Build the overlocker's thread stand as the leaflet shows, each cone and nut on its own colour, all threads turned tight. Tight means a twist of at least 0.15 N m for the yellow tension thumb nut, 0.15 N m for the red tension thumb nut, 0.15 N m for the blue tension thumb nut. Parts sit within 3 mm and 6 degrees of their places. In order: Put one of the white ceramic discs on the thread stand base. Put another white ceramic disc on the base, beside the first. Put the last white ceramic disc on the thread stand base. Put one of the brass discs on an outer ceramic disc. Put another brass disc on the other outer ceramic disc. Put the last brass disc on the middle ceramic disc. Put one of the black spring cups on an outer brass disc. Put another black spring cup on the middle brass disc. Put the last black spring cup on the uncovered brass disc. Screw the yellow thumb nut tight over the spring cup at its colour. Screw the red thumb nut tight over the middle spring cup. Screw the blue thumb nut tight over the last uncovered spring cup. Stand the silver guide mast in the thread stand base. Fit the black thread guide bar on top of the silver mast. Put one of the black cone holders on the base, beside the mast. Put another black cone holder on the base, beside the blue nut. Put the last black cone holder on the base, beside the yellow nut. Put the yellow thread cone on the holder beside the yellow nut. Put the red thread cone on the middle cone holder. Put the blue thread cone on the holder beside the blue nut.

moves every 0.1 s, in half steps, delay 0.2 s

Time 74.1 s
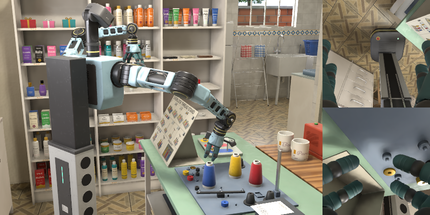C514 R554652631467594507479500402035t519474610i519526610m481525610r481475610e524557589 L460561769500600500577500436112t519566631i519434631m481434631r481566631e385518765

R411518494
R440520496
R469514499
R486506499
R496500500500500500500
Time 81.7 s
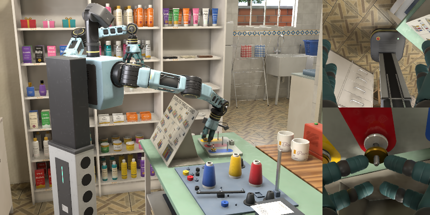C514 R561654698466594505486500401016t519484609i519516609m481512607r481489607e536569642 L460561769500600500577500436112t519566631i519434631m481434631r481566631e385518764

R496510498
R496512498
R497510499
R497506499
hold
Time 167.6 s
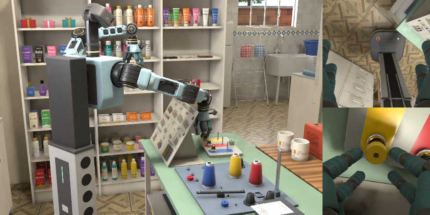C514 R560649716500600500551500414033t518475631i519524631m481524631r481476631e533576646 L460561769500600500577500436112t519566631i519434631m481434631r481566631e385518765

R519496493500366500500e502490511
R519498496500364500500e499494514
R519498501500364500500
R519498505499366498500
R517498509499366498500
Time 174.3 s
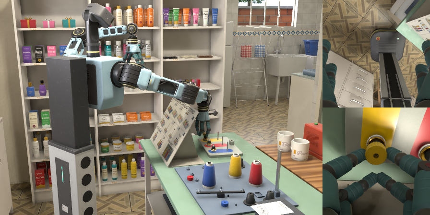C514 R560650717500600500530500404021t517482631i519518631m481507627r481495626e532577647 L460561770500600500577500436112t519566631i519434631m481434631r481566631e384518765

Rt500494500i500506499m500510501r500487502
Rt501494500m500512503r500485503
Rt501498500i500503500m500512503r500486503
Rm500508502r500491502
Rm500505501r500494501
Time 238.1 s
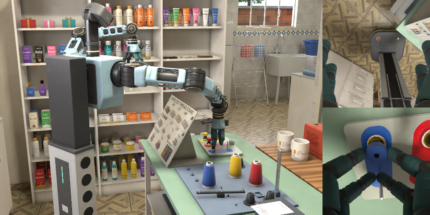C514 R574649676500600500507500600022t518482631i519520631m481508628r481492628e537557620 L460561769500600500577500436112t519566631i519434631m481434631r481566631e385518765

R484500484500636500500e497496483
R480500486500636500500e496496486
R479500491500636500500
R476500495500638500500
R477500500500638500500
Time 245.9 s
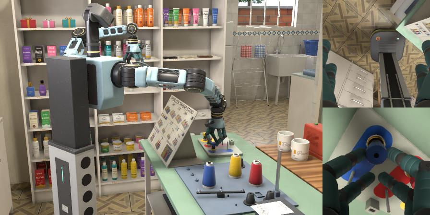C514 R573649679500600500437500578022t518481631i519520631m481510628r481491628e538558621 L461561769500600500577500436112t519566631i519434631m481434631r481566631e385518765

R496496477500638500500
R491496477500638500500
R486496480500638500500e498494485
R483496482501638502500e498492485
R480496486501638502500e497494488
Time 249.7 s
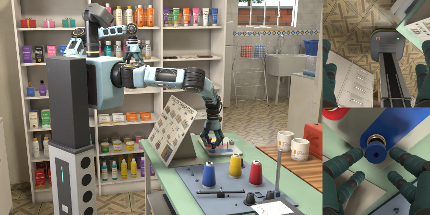C514 R567649672500600500586500450032t518476631i519525631m481524631r481476631e536556613 L460561769500600500577500436112t519566631i519434631m481434631r481566631e385518765

R519498505499362498500e504498519
R517498509499362498500e506496527
R514498513499362498500
R512498516500360500500
R508498518500360500500
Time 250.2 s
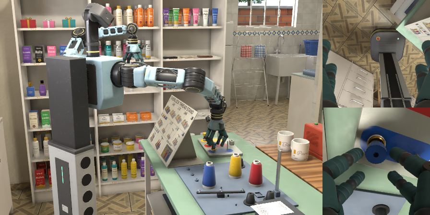C514 R572649672500600500584500554032t518476631i519525631m481524631r481475631e537556615 L461561769500600500577500436112t519566631i519434631m481434631r481566631e385518765

R503498521499362498500
R499496522501362497500e505502520
R491498521499362498500e504500523
R489496520500362500500e502502515
R485498518500362500500e502502515
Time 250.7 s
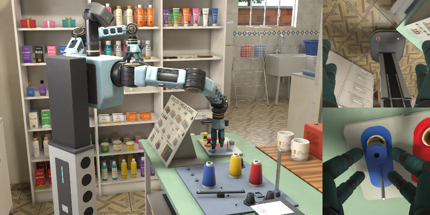C514 R574649676500600500501500600032t518476631i519525631m481524631r481475631e537558619 L461561769500600500577500436112t519566631i519434631m481434631r481566631e385518765

R482500513500362500500e502502511
R478498510499362498500e500500504
R475498505499362498500
R475496501500362500500
R476498495500366500500t500506500i500495500m500496500r500505500e498500489
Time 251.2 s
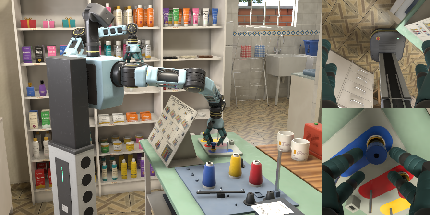C514 R571649681500600500407500536032t518476631i519525631m481524631r481475631e538558621 L461561769500600500577500436112t519566631i519434631m481434631r481566631e385518765

R480498493500386500500e500494496
R485498495500412500500t500506500i500495500m500496500e499498494
R491498496500448500500t500501499i500495500m500496500r500505500e500498500
Ri500499500m500496500e500502500
Rt500503499i500498499m500501500r500501500
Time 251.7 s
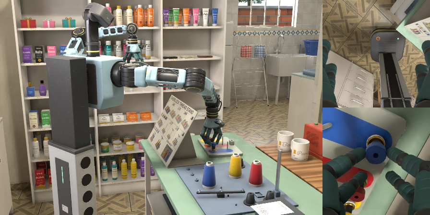C514 R567649680500600500417500444024t518480632i519521631m481521631r481480631e537557619 L461561769500600500577500436112t519566631i519434631m481434631r481566631e385518765

Rt500507499i500493498m500496499r500504499
Rt500510498i500489496m500492497r500508497
R497498499500504500500
R499500503500524500500t500508497
R503500505500552500500r500502499
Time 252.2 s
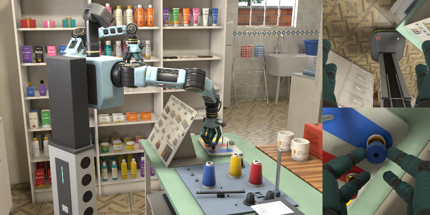C514 R567649680500600500423500436022t518481631i519520631m481516630r481485630e537557619 L461561769500600500577500436112t519566631i519434631m481434631r481566631e385518765

R508500507500588500500
R515500505500616500500e502502515
R517500502500632500500e502500515
R520500498500638500500e501496513
R518500494500640500500
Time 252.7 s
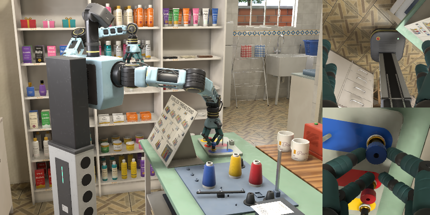C514 R569649681500600500402500480022t518481631i519519631m481511628r481490628e538558620 L461561769500600500577500436112t519566631i519434631m481434631r481566631e385518765

R516500488500638500500
R513498486502638499500
R511498482502638499500e499498491
R505500481500638500500e499496494
R501500478500640500500e498498489
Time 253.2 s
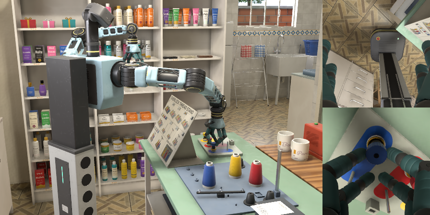C514 R573649679500600500437500578022t518481631i519519631m481510628r481490628e538558621 L460561769500600500577500436112t519566631i519434631m481434631r481566631e385518765

R497500479500640500500e498494489
R492500479500638500500
R486500480500638500500
R483500482500638500500
R480500486500638500500
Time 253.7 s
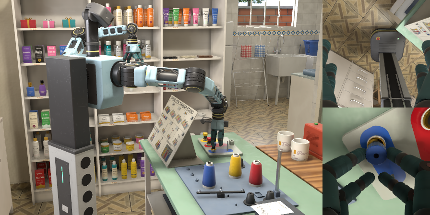C514 R574649675500600500541500591022t518481631i519519631m481510628r481490628e537557618 L460561769500600500577500436112t519566631i519434631m481434631r481566631e385518765

R478500490500638500500e498496489
R476500495500640500500
R477500500500640500500
R477500504500640500500
R477500509500638500500e501496502
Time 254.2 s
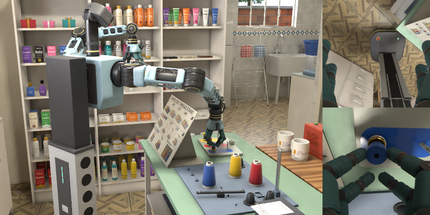C514 R570649672500600500600500505022t518482631i519520631m481510628r481490628e536556614 L460561769500600500577500436112t519566631i519434631m481434631r481566631e385518765

R480500514500638500500e502494508
R484500516501634502500e503496512
R487500514501614502500
R493500511500588500500
R494500506500552500500
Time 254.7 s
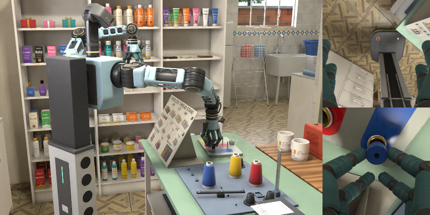C514 R566649674500600500550500414022t518482631i519520631m481510628r481490628e536556614 L460561769500600500577500436112t519566631i519434631m481434631r481566631e385518765

hold
hold
hold
hold
R497498499500500500500
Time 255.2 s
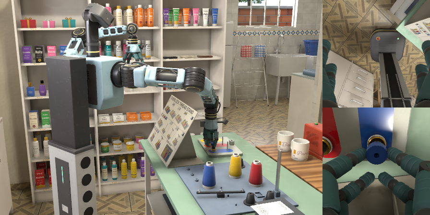C514 R565649676500600500512500401022t518482631i519520631m481510628r481490628e537556615 L461561769500600500577500436112t519566631i519434631m481434631r481566631e385518765

hold
hold
hold
R497498499
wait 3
Rt500505499i500492498
Rt500501500i500498500
Rt500499500i500501500m500501500r500499500
Rt500497500i500503500m500504500r500496500
Rt500495500i500505500m500506501r500494501
hold
Rt500498500i500501500m500506501r500493501
Rm500507502r500493502
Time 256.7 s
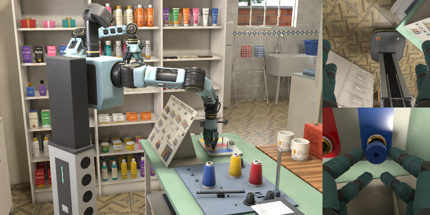C514 R565649676500600500512500401028t518478631i519523631m481513628r481487628e537556615 L460561769500600500577500436112t519566631i519434631m481434631r481566631e385518765

R497498499500494500500m500507502r500493502
R499498494500474500500r500494502
R500500488500448500500i500501500m500504501
R502500483500414500500
R506498483499388498500
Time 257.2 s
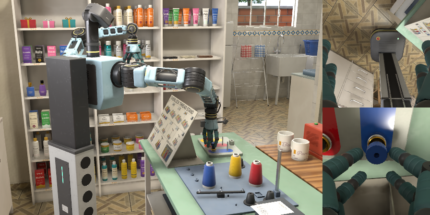C514 R565649676500600500521500402032t518476631i519524631m481522630r481477631e537556615 L460561769500600500577500436112t519566631i519434631m481434631r481566631e385518765

R511498482499372498500t500499500e499498494
R513498486500368500500e501498502
R517498490500368500500e502500508
R519498496500368500500e502500508
R518498499499368498500i500499500e503502512
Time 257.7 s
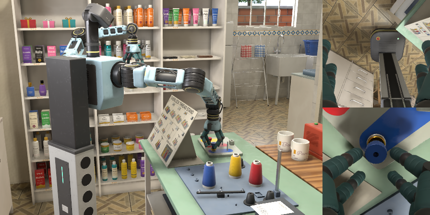C514 R568649672500600500590500457034t518475631i519525631m481524631r481476631e536556613 L460561769500600500577500436112t519566631i519434631m481434631r481566631e385518765

R518498503499368498500e504502514
R517498506499368498500e504502519
R516498512500368500500e505502525
R512498516500368500500
R508498518500368500500
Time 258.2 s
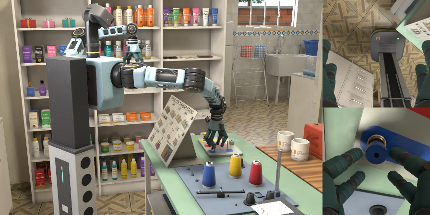C514 R572649672500600500582500557033t518475631i519524631m481524631r481476631e537557615 L461561769500600500577500436112t519566631i519434631m481434631r481566631e385519764

R504498519499368498500
R500498521499368498500
R495498519499368498500e504500523
R493498520500366500500
R488498519500366500500
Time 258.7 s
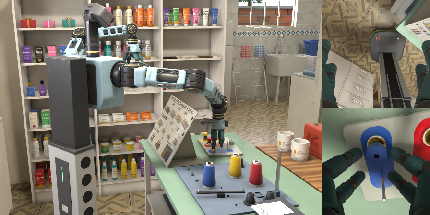C514 R574649677500600500491500600033t518475631i519524631m481524631r481476631e537558619 L461561769500600500577500436112t519566631i519434631m481434631r481566631e385518765

R484498516500368500500
R479498512500368500500
R479498508502368499500e501498502
R477498504500368500500e500494500
R477498500499368498500e499496494
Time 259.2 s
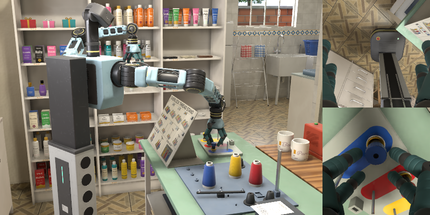C514 R572649680500600500414500551033t518475631i519524631m481524631r481476631e538559621 L460561769500600500577500436112t519566631i519434631m481434631r481566631e385518765

R476498495499368498500e498500489
R479498491500374500500t500505500i500495500m500496500r500505500e498498489
R483498491500394500500
R488498491500420500500t500505500i500495500m500496500r500505500
R492498493500454500500t500505500i500495500m500496500r500505500
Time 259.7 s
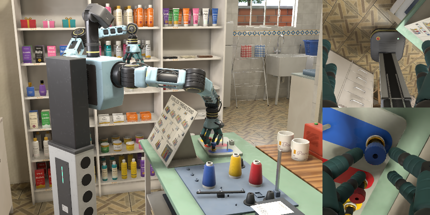C514 R567649680500600500417500444029t518477631i519522631m481523631r481478631e537558619 L460561769500600500577500436112t519566631i519434631m481434631r481566631e385518765

Rt501500500m500496500
Rt500502499i500498499m500499500r500502499
Rt500506498i500493497m500495498r500506498
Rt500509497i500490496m500492497r500508496
R498498501500506500500t500510497i500487495m500490496r500511496
